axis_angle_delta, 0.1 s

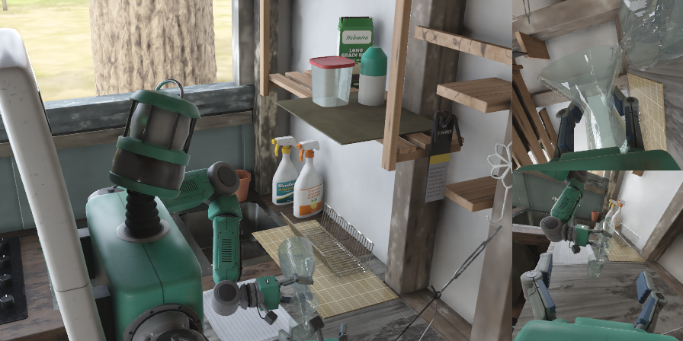R 378 -76 191, 25 95 -17, 97 -26 0, 116. L 485 145 133, 98 -20 0, 1 2 -100, 37. Base. Camera -143 -1010 1030, 35 85 -39, 92 -39 0

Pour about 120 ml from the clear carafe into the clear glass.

right position: 0.0 0.0 0.0; rotation: -0.94 0.34 0.09 0.1
left position: 0.0 0.2 -0.3; rotation: -0.92 0.40 0.00 2.2; gripper: 0.1
base: 0.0 0.0 0.0
